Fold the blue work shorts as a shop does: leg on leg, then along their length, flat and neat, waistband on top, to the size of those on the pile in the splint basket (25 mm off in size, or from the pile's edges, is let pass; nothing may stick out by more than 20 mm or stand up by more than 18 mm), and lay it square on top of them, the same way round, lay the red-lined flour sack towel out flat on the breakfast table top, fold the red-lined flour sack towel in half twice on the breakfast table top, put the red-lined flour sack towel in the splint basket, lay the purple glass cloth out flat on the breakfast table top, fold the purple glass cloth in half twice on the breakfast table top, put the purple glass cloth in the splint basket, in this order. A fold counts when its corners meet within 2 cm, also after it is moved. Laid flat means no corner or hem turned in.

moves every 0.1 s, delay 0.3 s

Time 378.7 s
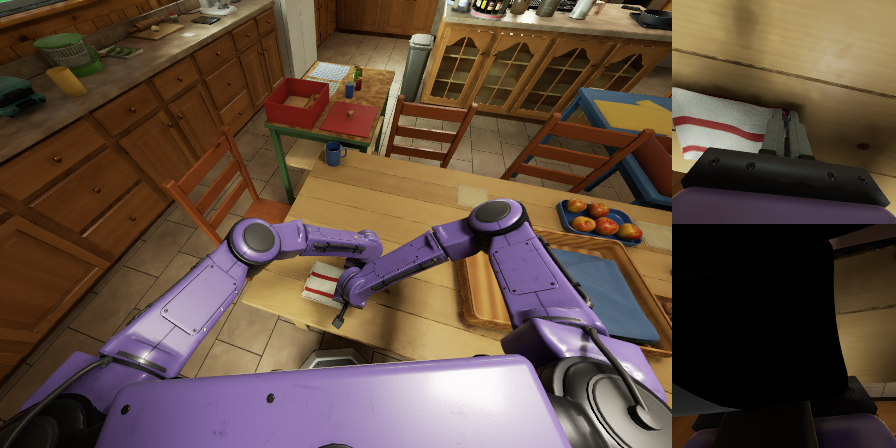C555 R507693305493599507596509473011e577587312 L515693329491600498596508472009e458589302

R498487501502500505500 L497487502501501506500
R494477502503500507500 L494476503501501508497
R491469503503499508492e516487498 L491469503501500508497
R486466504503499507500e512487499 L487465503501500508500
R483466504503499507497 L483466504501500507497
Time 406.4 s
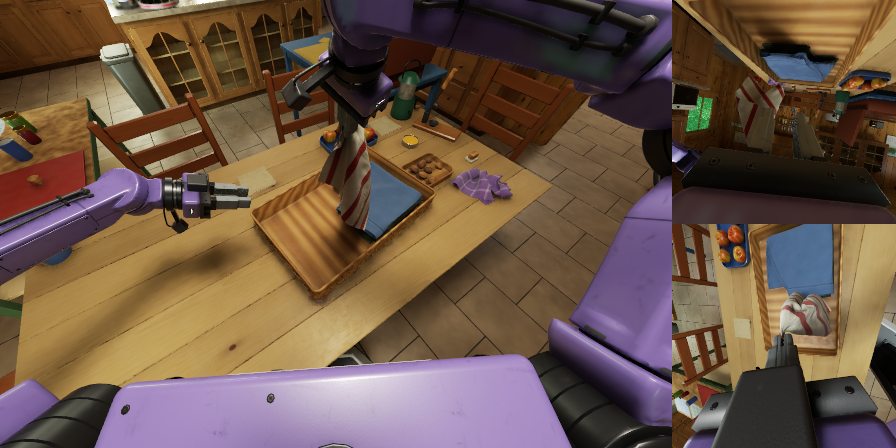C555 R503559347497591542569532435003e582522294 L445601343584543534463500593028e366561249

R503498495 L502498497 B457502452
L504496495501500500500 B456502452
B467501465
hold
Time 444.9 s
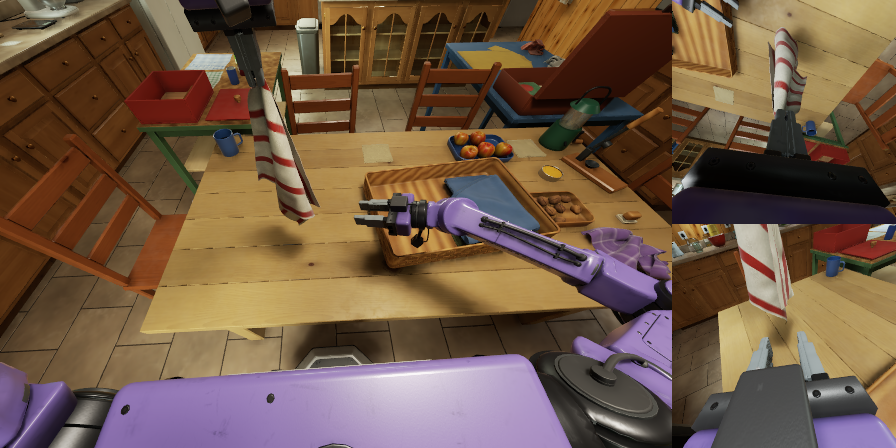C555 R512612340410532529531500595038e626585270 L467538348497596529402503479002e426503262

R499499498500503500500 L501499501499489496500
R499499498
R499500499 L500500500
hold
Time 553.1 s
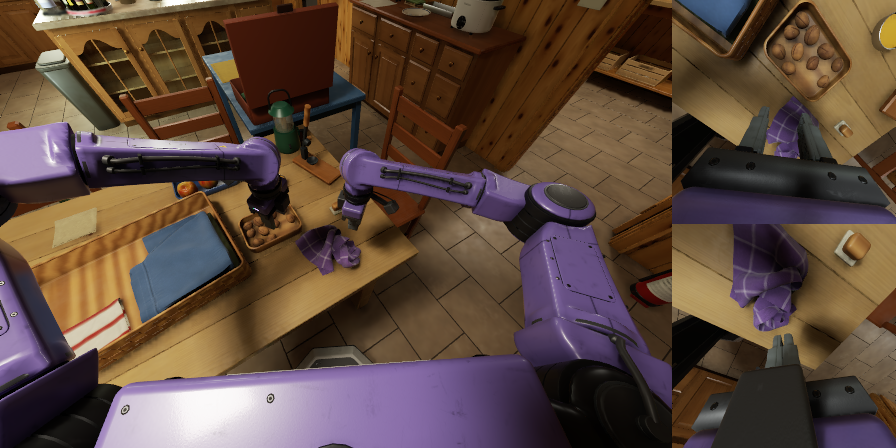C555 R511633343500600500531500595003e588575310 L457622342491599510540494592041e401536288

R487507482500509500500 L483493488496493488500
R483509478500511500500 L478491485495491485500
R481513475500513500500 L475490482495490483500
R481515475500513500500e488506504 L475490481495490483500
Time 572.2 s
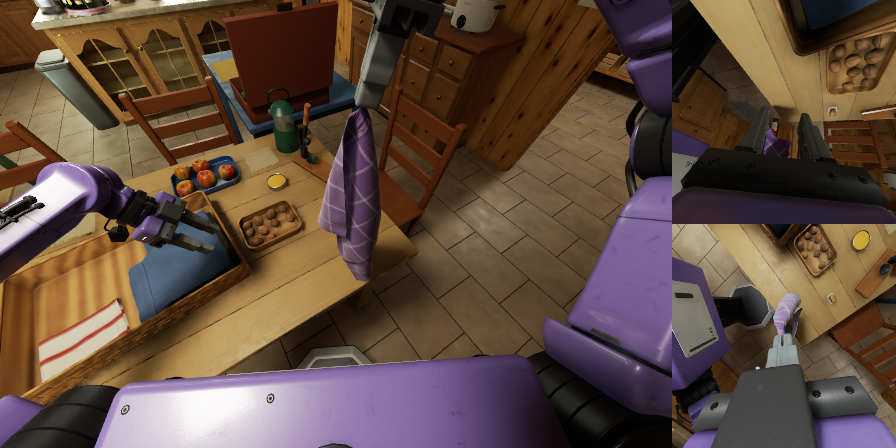C555 R507534322479598498493500600002e584526296 L428609317558582504493500600041e364569237

hold
hold
hold
hold
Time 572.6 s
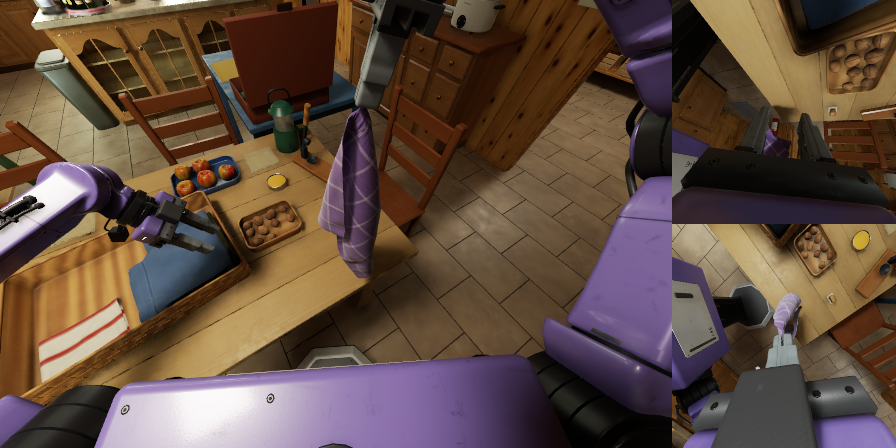C555 R507534322479598498493500600002e584526296 L428609317558582504493500600041e364569237

hold
hold
hold
hold
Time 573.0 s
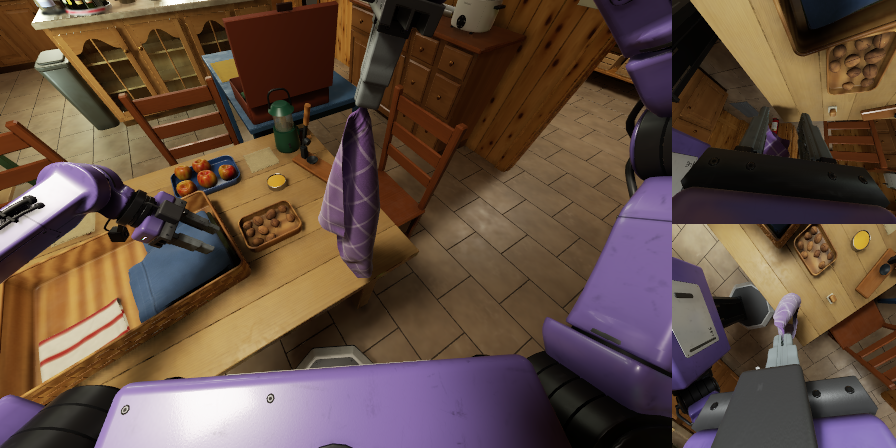C555 R507534322479598498493500600002e584526296 L428609317558582504493500600041e364569237

hold
hold
hold
hold
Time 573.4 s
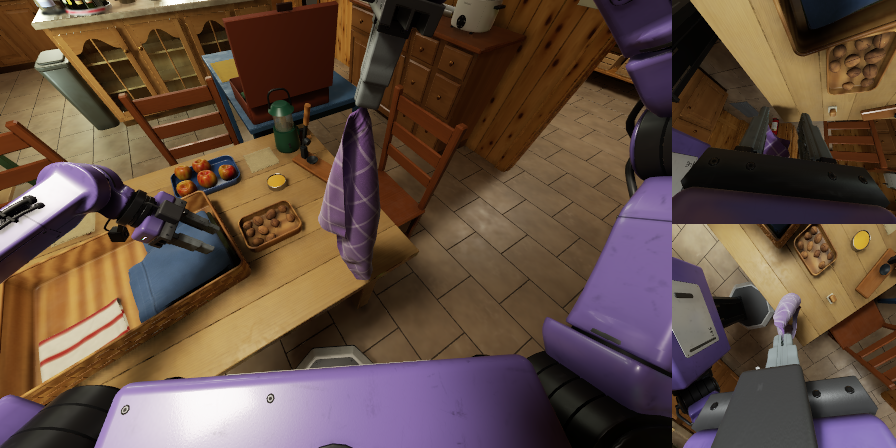C555 R507534322479598498493500600002e584526296 L428609317558582504493500600041e364569237

hold
hold
hold
hold
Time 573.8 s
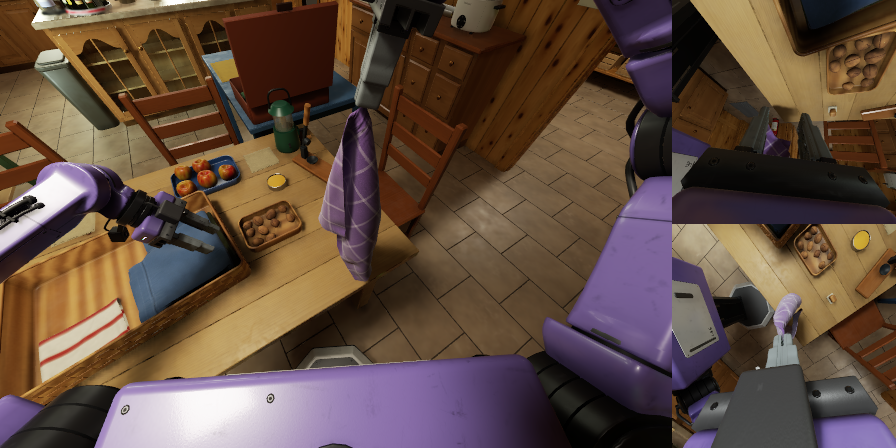C555 R507534322479598498493500600002e584526296 L428609317558582504493500600041e364569237

hold
hold
hold
hold
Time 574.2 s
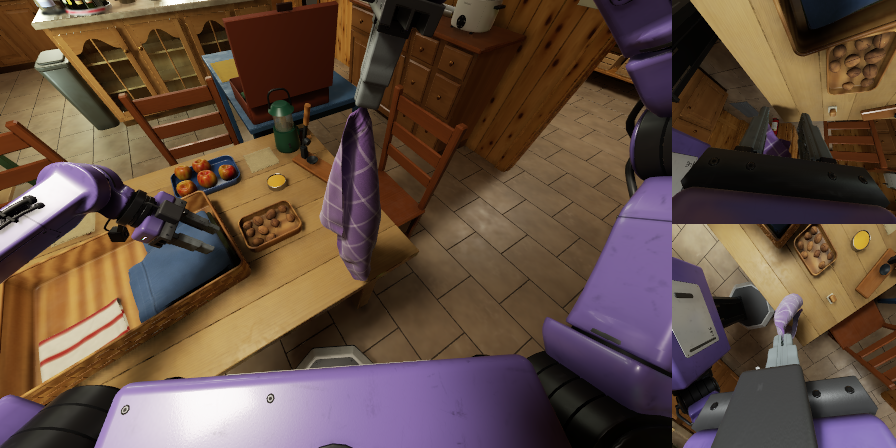C555 R507534322479598498493500600002e584526296 L428609317558582504493500600041e364569237

hold
hold
R501500500502496500500 L502501500500500499500
R501500501503493500500 L505502501500500497500
R501500502504488501500 L509503502500500495500
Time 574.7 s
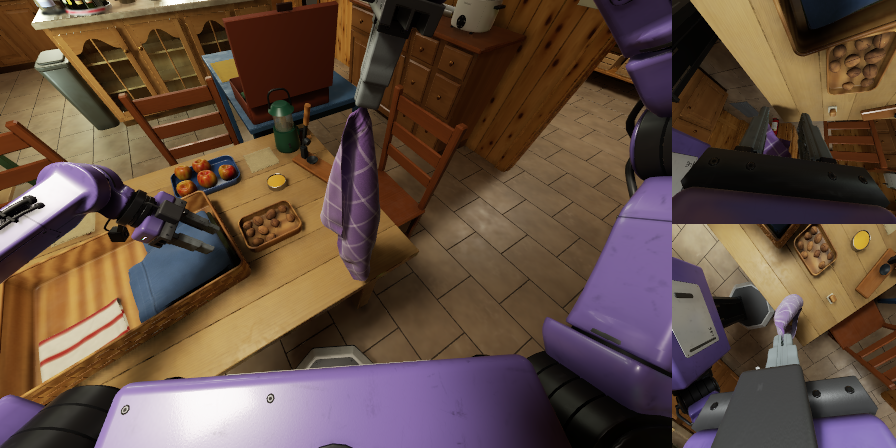C555 R507534322479598498493500600002e584526296 L428609317558582504493500600041e364569237

R500500502504486501500 L511503502501500494500
R500500502505484501500 L512503502501500493500
R500500502506483501500 L513504502501500492500
R500500502506483501500 L513504502500500492500
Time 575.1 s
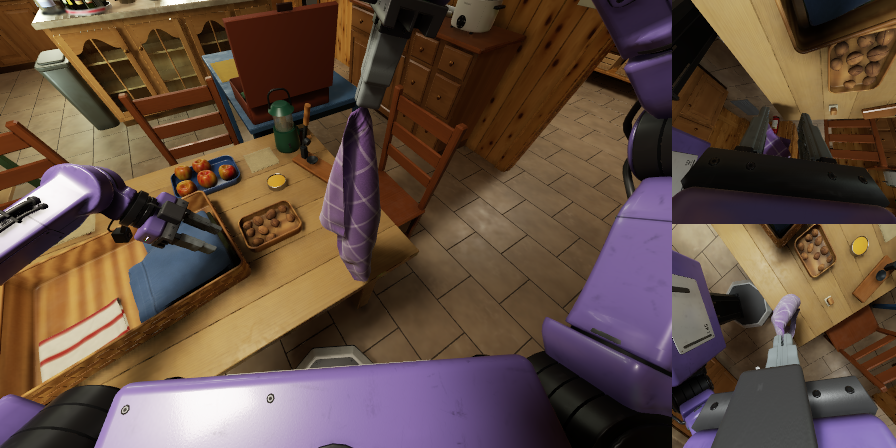C555 R508534323479598500486497599002e584527297 L429609317560580504493500600041e364569237

R500500502506483501500 L513503502500500492500
R500500502505484501500 L513503502501500492500
R500500502506484501500 L513503502501500492500
R500499501505483501500e502502500 L513503501501500492500
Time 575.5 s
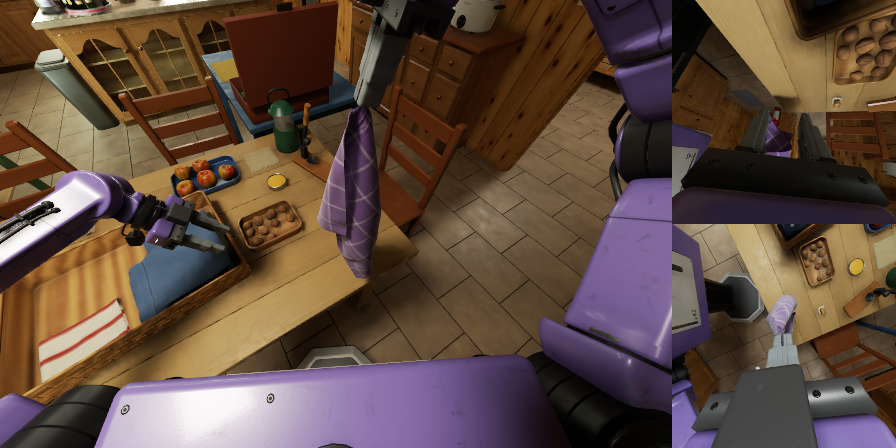C555 R507534323478597501469492595002e584529299 L433611318566575505493500600041e364569238

R500499501506483501500 L514502501500500492500
R500499501506483501500 L514502501500500493500
R500500502506484501500 L514501501500499493500
R500500502505484501500e502503501 L514501502501499493500
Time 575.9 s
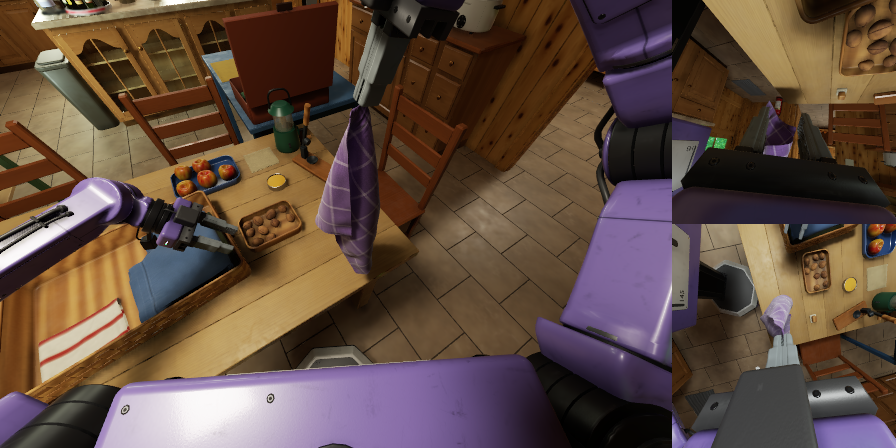C555 R507534324476597503452485586002e584531300 L438612318573568505493500600041e364568239

R500500502505484500500 L514501501501500492500
R500499501506483500500 L514501501501500492500
R500500501507483500500 L513500500500500493500
R500500502507484500500e501502501 L514500501500500493500
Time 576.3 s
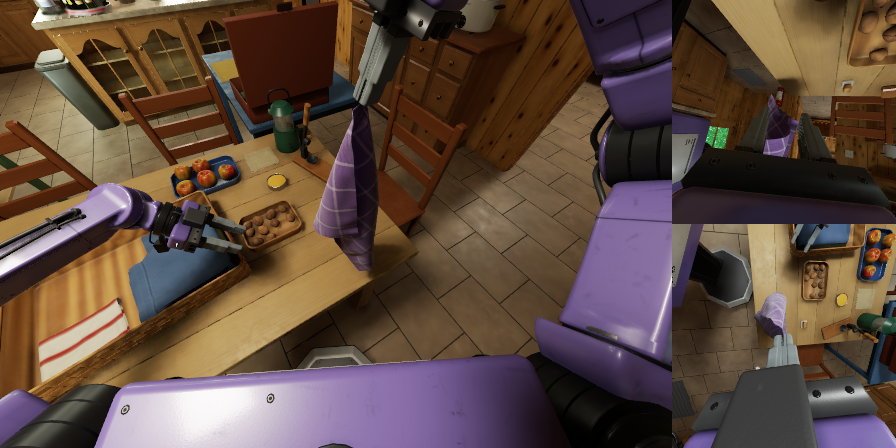C555 R507534325474596505434478572002e584533301 L443612319579561506493500600041e364567240

R500500502507484499500 L514500501500500494500
R501499502507484499500e502498498 L515501501501500493500
R500499501507484499500 L515500500501500494500
R500499502507484499500e502499498 L515500500501500493500
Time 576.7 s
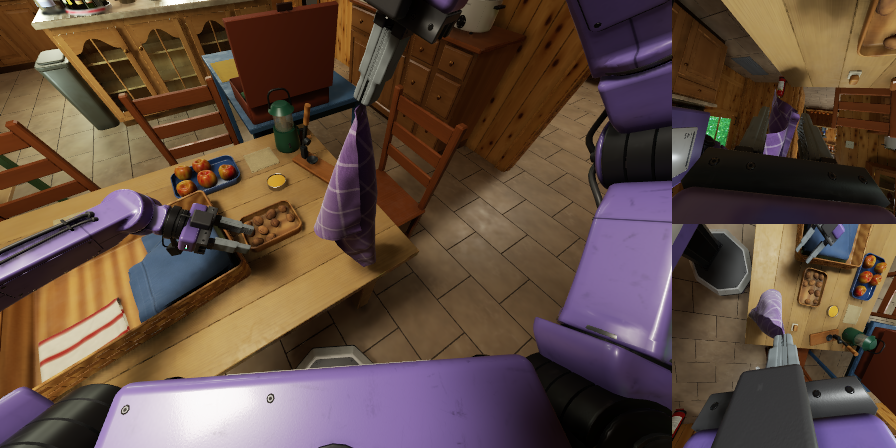C555 R507534325473596507421474555002e585534302 L448613319584554506493500600041e365566243

R500499502507484499500 L515500500500500494500
R500499502507484499500 L515500500500500493500
R500499502507484499500 L515500499500500494500
R500498502507484499500e501501501 L515499499501499493500
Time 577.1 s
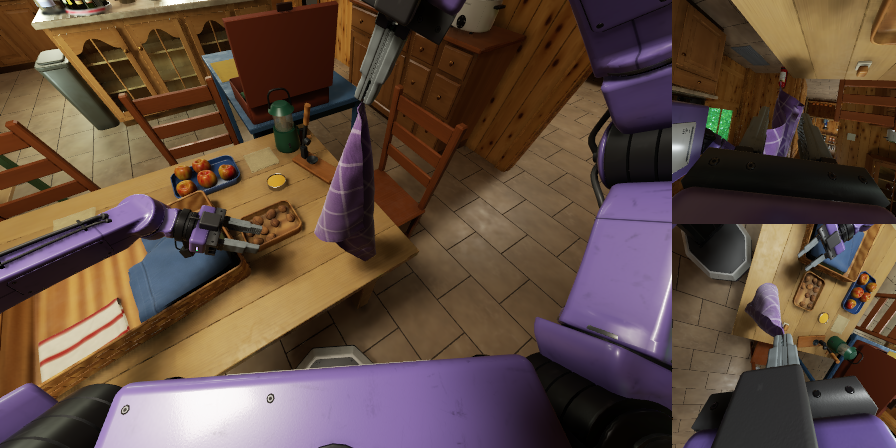C555 R507533326472596510412471536002e585534301 L453613320588547506493500600041e365565246

R500498502507484499500 L516499499501499494500
R500498501507484499500e502499499 L516499499501500493500
R500499501507485499500e503501499 L515499499500500494500
R500499501506487500500 L512499499500500495500
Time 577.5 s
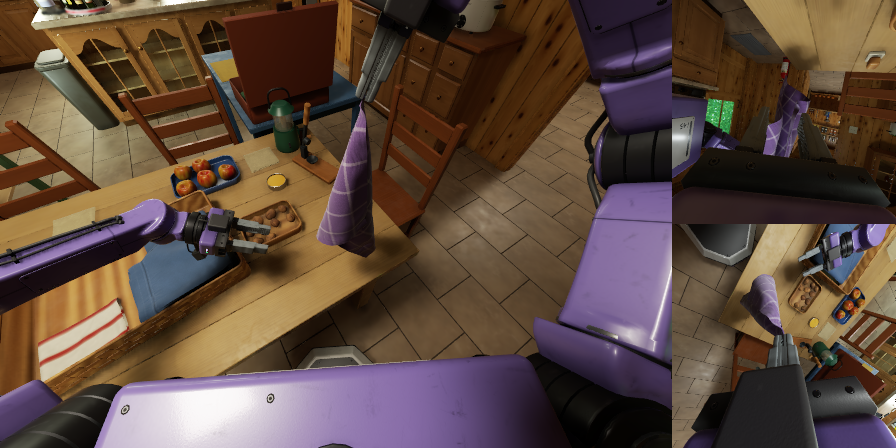C555 R507533326471595512406470518002e585534302 L458613320591541506493500600041e366564249

R500499501504491500500 L509499500500500496500
R500499500502495500500
hold
hold
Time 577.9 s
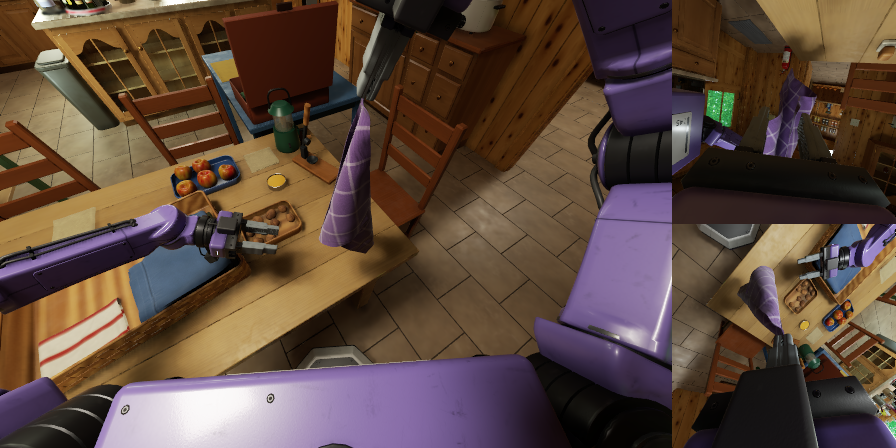C555 R507533327470594515405470496002e586534301 L464613319594533507493500600041e366564252

hold
hold
hold
hold
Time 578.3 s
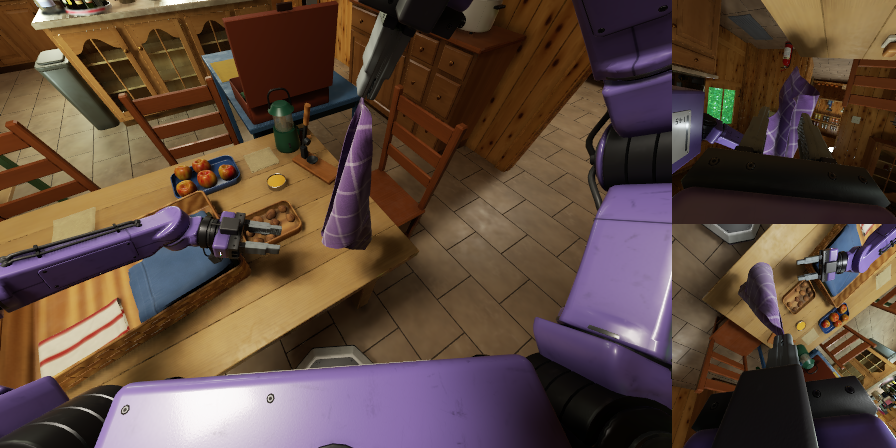C555 R507532327469594515405470491002e586535302 L465612319595531506493500600041e367564253

hold
hold
hold
hold
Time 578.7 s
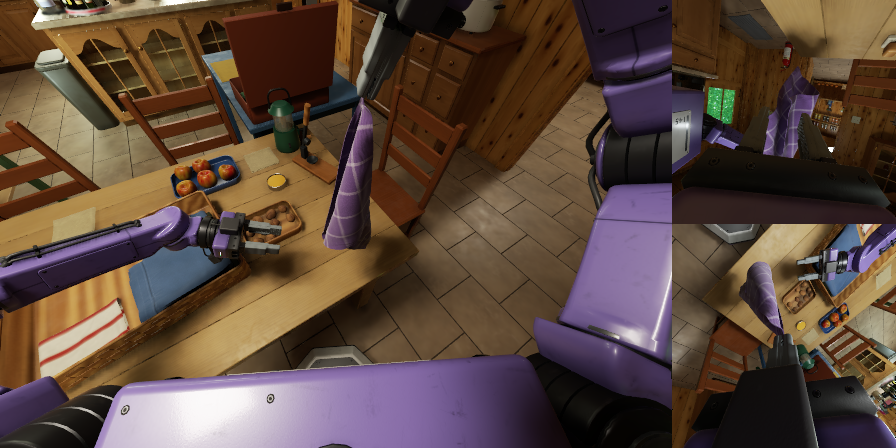C555 R507532327469594515405470491002e586535302 L465612319595531507493500600041e367564253

hold
hold
hold
hold
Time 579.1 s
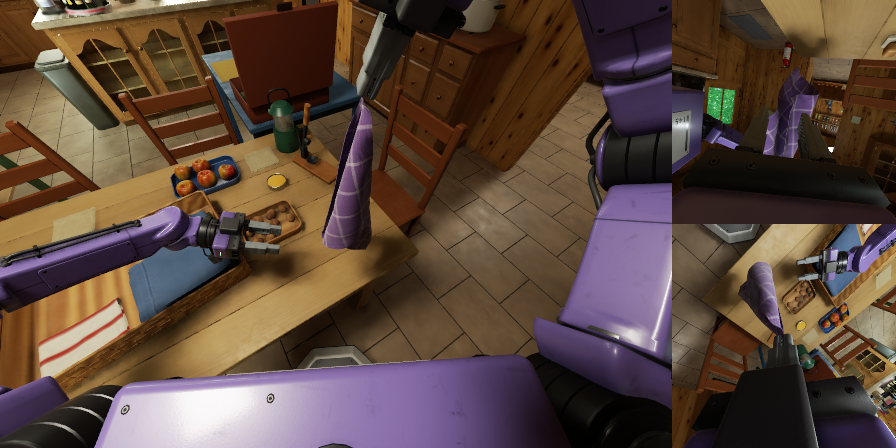C555 R507532327469594515405470491002e586535302 L465612319595531507493500600041e367564253

hold
hold
hold
hold
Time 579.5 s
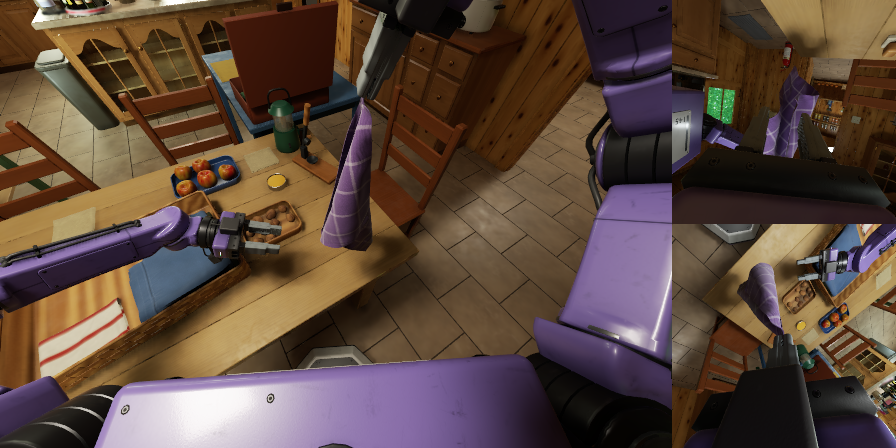C555 R507532327469594515405470491002e586535302 L465612319595531507493500600041e367564253

hold
hold
hold
hold
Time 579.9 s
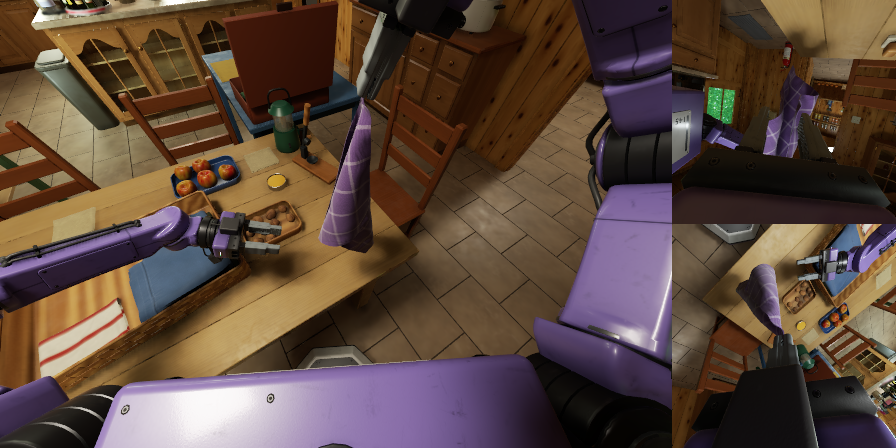C555 R507532327469594515405470491002e586535302 L465612319595531507493500600041e367564253

hold
hold
hold
hold
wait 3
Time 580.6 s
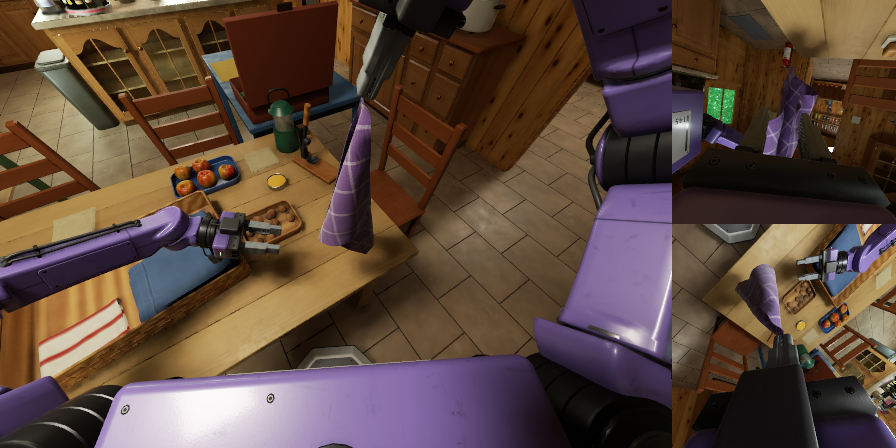C555 R507532327469594515405470491002e586535302 L465612319595531507493500600041e367564253

hold
hold
hold
hold
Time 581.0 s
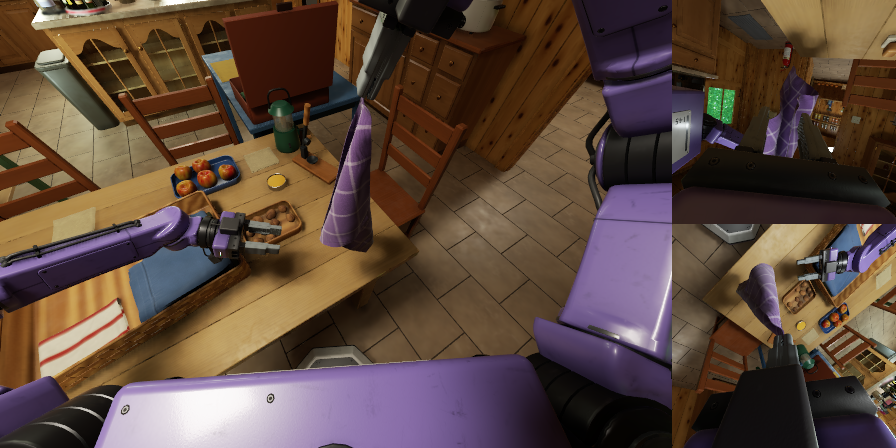C555 R507532327469594515405470491002e586535302 L465612319595531507493500600041e367564253

hold
hold
hold
hold
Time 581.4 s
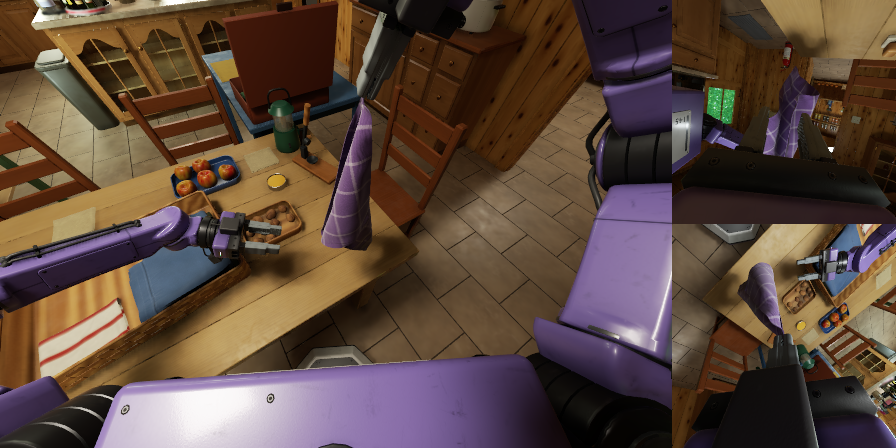C555 R507532327469594515405470491002e586535302 L465612319595531507493500600041e367564253

hold
hold
hold
hold
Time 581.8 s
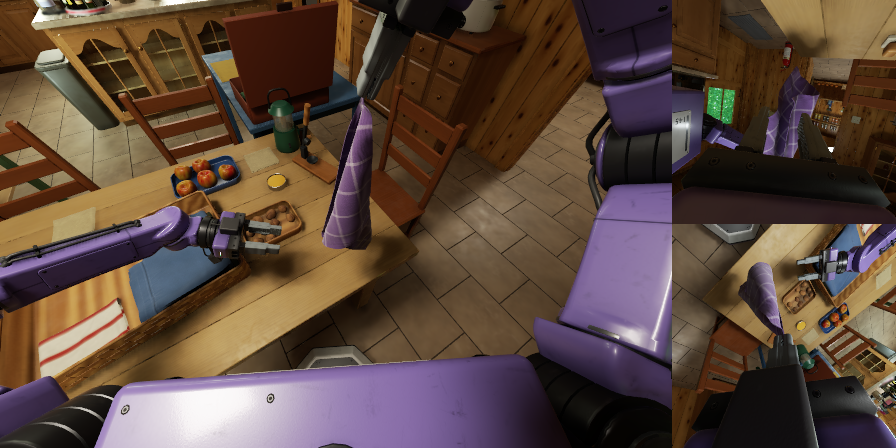C555 R507532327469594515405470491002e586535302 L465612319595531507493500600041e367564253

hold
hold
hold
hold
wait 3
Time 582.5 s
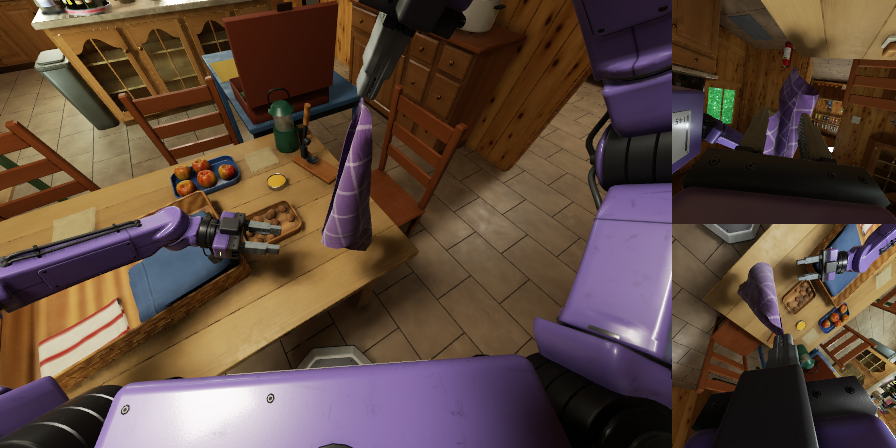C555 R507532327469594515405470491002e586535302 L465612319595531507493500600041e367564253

hold
hold
hold
hold
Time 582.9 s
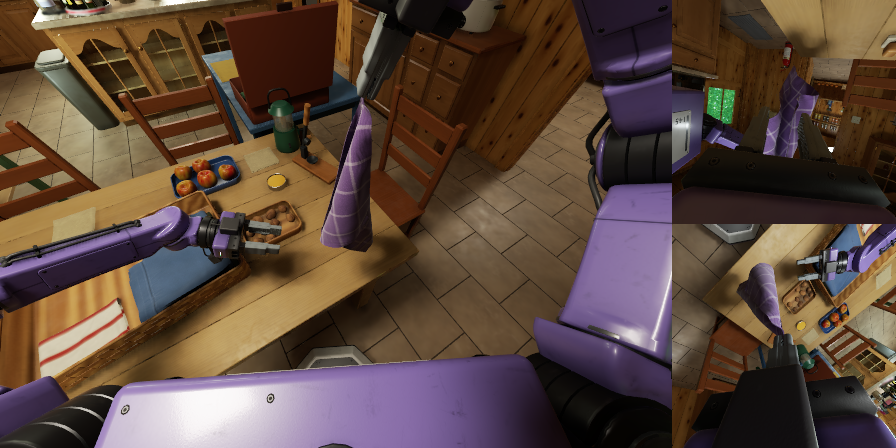C555 R507532327469594515405470491002e586535302 L465612319595531507493500600041e367564253

hold
hold
hold
hold
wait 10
